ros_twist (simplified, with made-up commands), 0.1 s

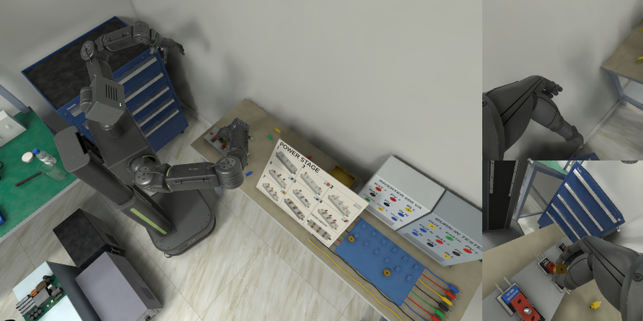R 442 -97 71, 0 -1 -100, -44 90 -1, 17, tips 12 23 104, 18 52 105, 3 54 105, -10 47 102, -23 49 92. L 448 331 313, 0 0 -100, -100 0 0, 81, tips 13 10 103, 18 -89 104, 3 -90 105, -11 -90 102, -24 -88 86. Base. Camera 174 -779 1211, 21 42 -88, 83 -56 -7

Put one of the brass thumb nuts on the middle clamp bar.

right_twist: {linear: {x: 0.004, y: 0.005, z: -0.005}, angular: {x: -0.03, y: 0.01, z: -1.84}}
right_gripper: {position: 0.002}
right_thumb: {thumb_x: 0.000, thumb_y: 0.000, thumb_z: 0.000}
right_index: {index_x: 0.000, index_y: 0.000, index_z: 0.000}
right_middle: {middle_x: 0.000, middle_y: 0.000, middle_z: 0.000}
right_ring: {ring_x: 0.000, ring_y: 0.000, ring_z: 0.000}
right_little: {little_x: 0.000, little_y: 0.000, little_z: 0.000}
left_twist: {linear: {x: -0.001, y: 0.004, z: 0.000}, angular: {x: 0.00, y: 0.00, z: 0.00}}
left_gripper: {position: 0.081}
left_thumb: {thumb_x: 0.000, thumb_y: 0.000, thumb_z: 0.000}
left_index: {index_x: 0.000, index_y: 0.000, index_z: 0.000}
left_middle: {middle_x: 0.000, middle_y: 0.000, middle_z: 0.000}
left_ring: {ring_x: 0.000, ring_y: 0.000, ring_z: 0.000}
left_little: {little_x: 0.000, little_y: 0.000, little_z: 0.000}
cmd_vel: {linear: {x: 0.000, y: 0.000}, angular: {z: 0.00}}
